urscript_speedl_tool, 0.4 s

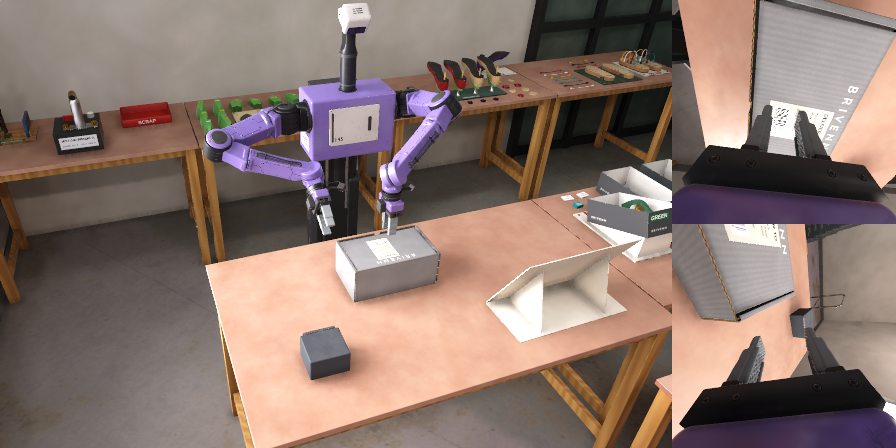R -14 1057 1549, 29 53 -80, 19 -85 -50, 57. L 194 1073 1570, 0 100 0, 34 0 -94, 33. Base. Camera 1255, 1 56 83, 100 -1 0

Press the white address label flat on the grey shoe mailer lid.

speedl(in_tool([0.000, 0.001, 0.001, 0.00, 0.00, 0.00]), a=5) # right
rq_move(101) # right
speedl(in_tool([0.199, 0.057, -0.099, 0.01, 0.01, 0.00]), a=5) # left
rq_move(75) # left
set_base([0.000, 0.000, 0.000])
